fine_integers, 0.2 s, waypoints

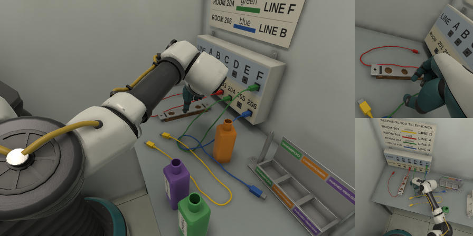R 476 -406 128, 8 27 -96, 87 44 20, 17, tips 15 25 124, 15 69 125, 6 43 74, -10 40 66, -21 39 60. Base. Camera 54 -666 442, 65 46 -60, 56 -83 -2
47569,-40593,12750,-15633,-26072,-4217,1688,1504,2457,12408,1497,6944,12518,647,4345,7380,-1005,4007,6598,-2111,3947,5950,0,0,0

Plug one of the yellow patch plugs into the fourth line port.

45455,-40551,12415,-15957,-24059,-4677,1721,1558,2473,12409,1487,6961,12518,642,4359,7406,-1008,4006,6608,-2081,3951,5956,-4,3,0
